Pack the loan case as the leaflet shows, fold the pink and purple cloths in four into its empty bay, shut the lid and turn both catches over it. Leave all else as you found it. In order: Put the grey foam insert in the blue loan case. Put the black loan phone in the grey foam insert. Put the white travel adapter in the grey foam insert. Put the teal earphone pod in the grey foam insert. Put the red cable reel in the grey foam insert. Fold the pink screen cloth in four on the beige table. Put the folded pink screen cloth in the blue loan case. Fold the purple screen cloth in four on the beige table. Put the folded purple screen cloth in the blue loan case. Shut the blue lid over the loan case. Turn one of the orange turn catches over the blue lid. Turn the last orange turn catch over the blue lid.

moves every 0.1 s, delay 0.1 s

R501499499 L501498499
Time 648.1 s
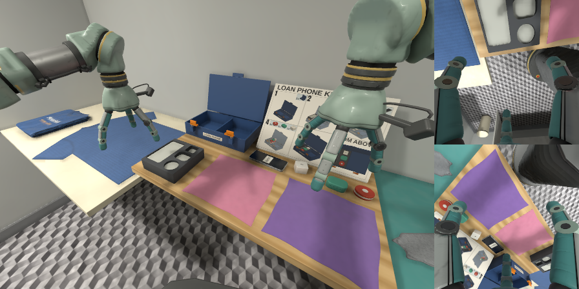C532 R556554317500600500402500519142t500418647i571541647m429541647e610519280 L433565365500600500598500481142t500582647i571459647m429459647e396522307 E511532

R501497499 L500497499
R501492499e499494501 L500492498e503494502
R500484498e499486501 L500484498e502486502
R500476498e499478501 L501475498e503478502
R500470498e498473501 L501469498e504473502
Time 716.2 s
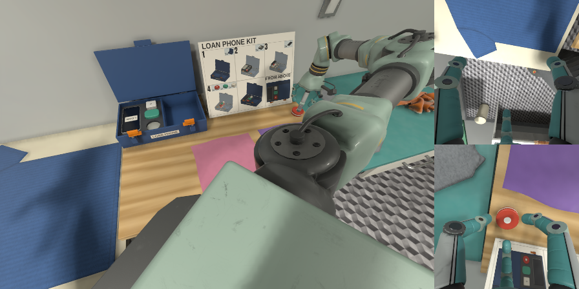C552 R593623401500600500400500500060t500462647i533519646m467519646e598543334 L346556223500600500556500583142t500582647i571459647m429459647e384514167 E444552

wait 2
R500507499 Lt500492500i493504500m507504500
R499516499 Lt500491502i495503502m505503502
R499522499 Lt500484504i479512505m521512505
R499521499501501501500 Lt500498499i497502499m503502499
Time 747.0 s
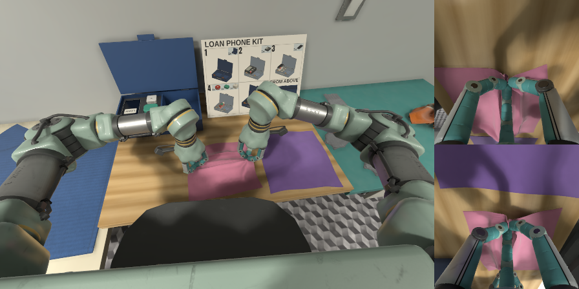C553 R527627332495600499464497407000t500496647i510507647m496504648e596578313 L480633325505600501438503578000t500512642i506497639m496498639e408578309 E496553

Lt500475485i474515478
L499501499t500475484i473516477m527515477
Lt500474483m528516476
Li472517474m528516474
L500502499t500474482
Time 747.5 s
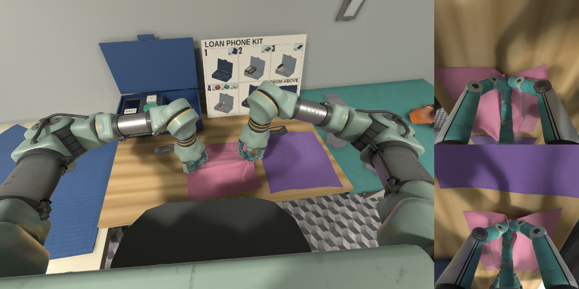C553 R527627332495600499464497407000t500496647i510507647m496504648e596578313 L480633325505600501438503578000t500511644i506496641m496498641e408578309 E496553

hold
L500501498
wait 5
L499501499
hold
hold
Lm528516473
hold
hold
L499495499
L499489499
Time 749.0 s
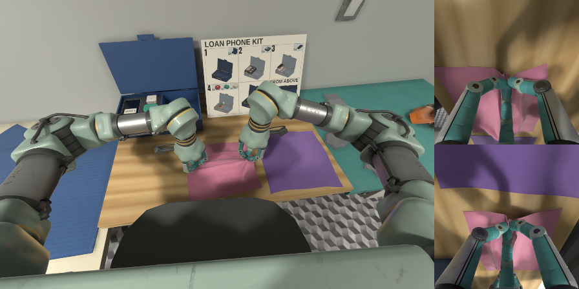C553 R527627332495600499464497407000t500496647i510507647m496504648e596578313 L480633325505600501438503578000t500511644i506496641m497498641e408578309 E496553

R499498499 L500484499
L500482498
L500487498
R500498499
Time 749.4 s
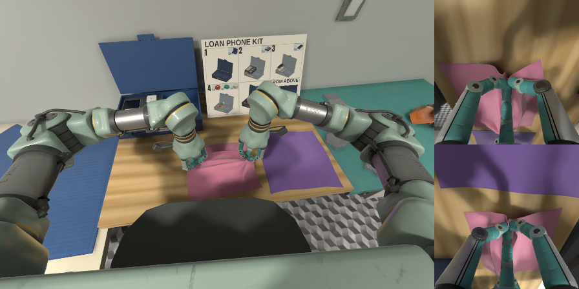C553 R527627332495600499464497407000t500496647i510507647m496504648e596578313 L480628325505600501438503578000t500511644i506497641m497498641e408575310 E496553

hold
hold
hold
hold
L500498499
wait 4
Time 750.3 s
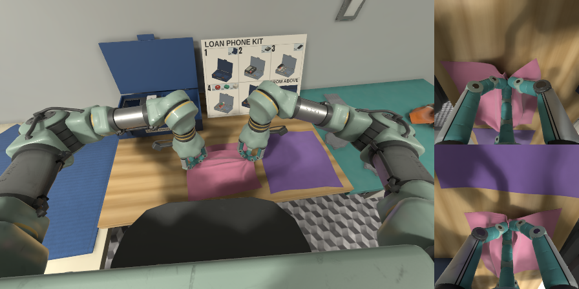C553 R527627332495600499464497407000t500496647i510507647m496504648e596578313 L480627325505600500438503578000t500511644i506497641m497498641e408574310 E496553

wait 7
L499505499
L499510499
L499514499
L500513499
L500509499
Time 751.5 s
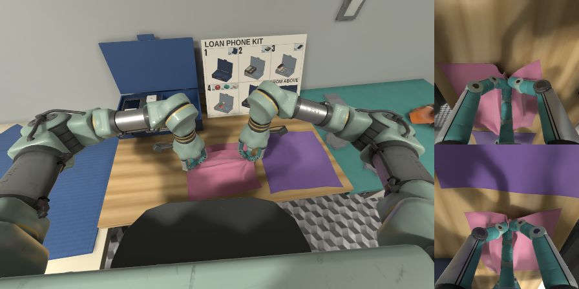C553 R527627332495600499464497407000t500496647i510507647m496504648e596578313 L479630325505600500438503578000t500511644i506497641m497498641e408576310 E496553

hold
hold
hold
L499500500t500477485i475515478m524514478
Lt500494494i492505493m507504493
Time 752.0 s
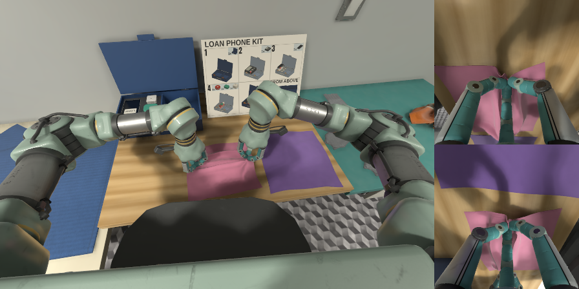C553 R527627332495600499464497407000t500496647i510507647m496504648e596578313 L480632325505600501438503578000t500511644i506497641m497498641e408577309 E496553

L499500501t500514501i514492503m484491504
L499500501t500521503i522487505m475485506
L499499502t500523504i525484506m472483507
L499498502t500513502i515491503m483490503
